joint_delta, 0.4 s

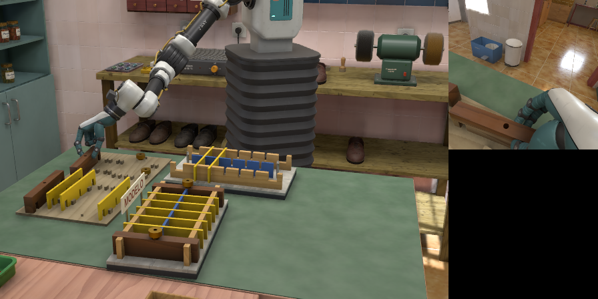R joints 11 45 57 1 -60 117, 382 -732 50, 40 -18 -90, -41 -91 0, 18, tips 15 31 124, 24 64 125, 6 64 126, -10 38 58, -22 41 51. Torso joints 441. Base. Camera 2040 -749 640, -91 24 -34, 26 97 0

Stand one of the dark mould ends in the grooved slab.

R452566639570393514485t502525491i498487496m499487495r500500500l501500501 B500500500
